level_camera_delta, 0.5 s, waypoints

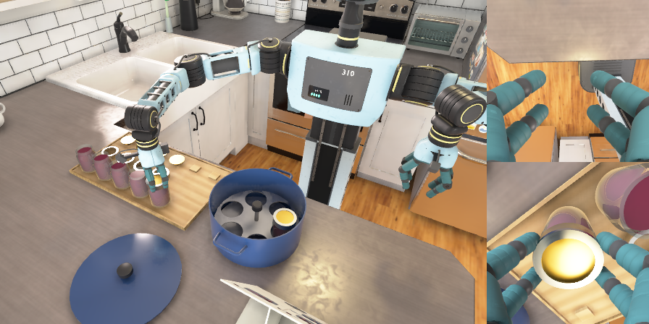R -261 651 701, 0 100 0, -44 0 90, 47, tips 19 -31 130, 19 32 131, -19 32 131, -19 -32 131. L 441 534 564, 0 100 0, -85 0 52, 38, tips 18 27 131, 19 -27 131, -19 -27 131, -19 27 131. Base. Camera 754, 0 64 77, 100 -1 0

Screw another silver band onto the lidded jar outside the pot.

R500504500500643500485t499514497i500477494m500477494r500523494 L500500500500500500499t500500500i500499500m500500500r500500500 B500500500
